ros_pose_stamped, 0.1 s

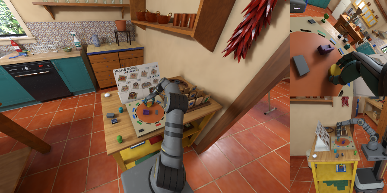R 505 -151 47, 2 2 -100, 23 97 3, 35, tips 14 16 105, 18 65 105, 3 63 106. Base. Camera 16 122 614, 68 -33 -65, -43 -90 0
pose: {position: {x: 0.5049, y: -0.1511, z: 0.0469}, orientation: {x: 0.114, y: 0.993, z: 0.012, w: 0.009}}
gripper: {position: 0.0353}
thumb: {thumb_x: 0.0137, thumb_y: 0.0160, thumb_z: 0.1050}
index: {index_x: 0.0178, index_y: 0.0645, index_z: 0.1055}
middle: {middle_x: 0.0026, middle_y: 0.0632, middle_z: 0.1057}
base: {forward: 0.0000, left: 0.0000, turn_left: 0.000}

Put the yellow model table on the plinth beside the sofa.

pose: {position: {x: 0.5050, y: -0.1512, z: 0.0465}, orientation: {x: 0.114, y: 0.993, z: 0.012, w: 0.009}}
gripper: {position: 0.0321}
thumb: {thumb_x: 0.0137, thumb_y: 0.0175, thumb_z: 0.1050}
index: {index_x: 0.0178, index_y: 0.0635, index_z: 0.1054}
middle: {middle_x: 0.0026, middle_y: 0.0622, middle_z: 0.1058}
base: {forward: 0.0001, left: -0.0002, turn_left: 0.000}
